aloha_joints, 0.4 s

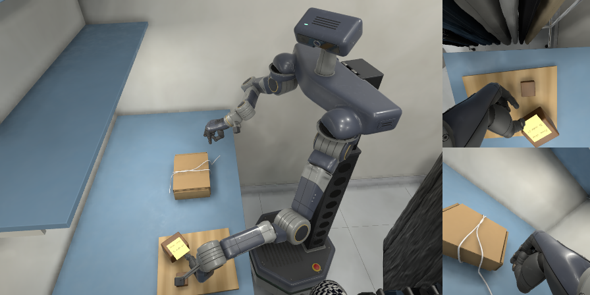R joints 74 56 -113 133 -1 -88 78, 413 -221 129, 25 -7 -97, 92 -29 26, 0, tips 21 44 80, 17 46 124, 6 44 75, -10 40 66, -23 38 60. L joints 35 50 -23 55 41 -97 104, 603 315 71, 38 -77 -50, 22 -45 86, 12, tips 15 -28 125, 15 -66 125, 7 -44 74, -10 -40 66, -21 -39 60. Torso joints 634. Base. Camera 576 809 1026, -15 -73 -67, -97 23 -3
[0.617, 0.869, -0.406, 0.954, 0.707, -1.684, 1.812, 0.13, 0.015, -0.028, 0.125, 0.015, -0.066, 0.125, 0.007, -0.044, 0.074, -0.010, -0.040, 0.066, -0.021, -0.039, 0.060, 1.292, 0.976, -1.973, 2.327, -0.013, -1.532, 1.359, 0.00, 0.021, 0.044, 0.080, 0.017, 0.046, 0.124, 0.006, 0.044, 0.075, -0.010, 0.040, 0.066, -0.023, 0.038, 0.060, 0.634, 0.000, 0.000, 0.000]

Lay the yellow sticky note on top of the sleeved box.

[0.577, 0.863, -0.406, 0.947, 0.700, -1.659, 1.841, 0.13, 0.015, -0.028, 0.125, 0.015, -0.067, 0.126, 0.007, -0.044, 0.074, -0.010, -0.041, 0.066, -0.021, -0.039, 0.060, 1.293, 0.977, -1.973, 2.327, -0.012, -1.531, 1.358, 0.00, 0.021, 0.044, 0.080, 0.017, 0.047, 0.125, 0.006, 0.044, 0.074, -0.010, 0.040, 0.067, -0.022, 0.039, 0.061, 0.634, 0.000, 0.000, 0.000]
